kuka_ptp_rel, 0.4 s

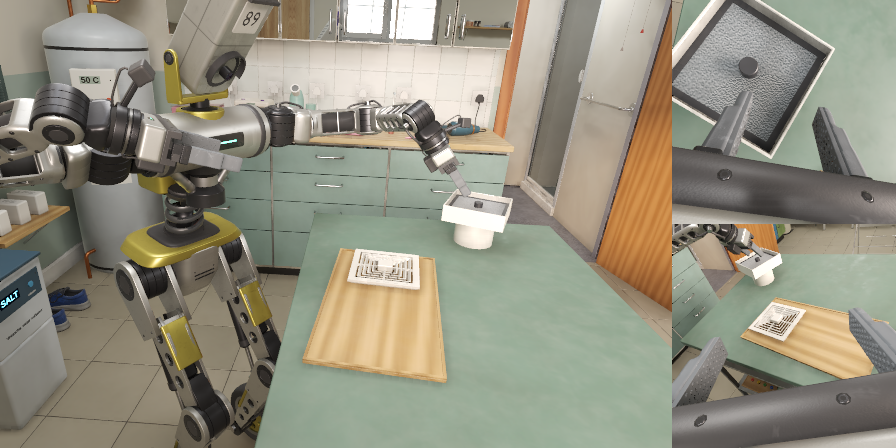R joints 59 95 -33 129 -32 45 -39, 350 -183 1162, 38 87 -31, 92 -40 0, 110. L joints 85 76 -74 111 -122 86 66, 490 428 1002, 51 34 -79, 54 -84 0, 55. Torso joints 359. Base. Camera 897 -596 1334, -57 73 -39, 78 63 4

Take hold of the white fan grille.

R: PTP_REL {A1 -0.01, A2 0.03, A3 -0.05, A4 0.01, A5 0.03, A6 -0.03, A7 -0.07}
L: PTP_REL {A1 -0.61, A2 -7.94, A3 0.70, A4 10.51, A5 -0.37, A6 10.46, A7 14.10}
L: GRIP(56.2)
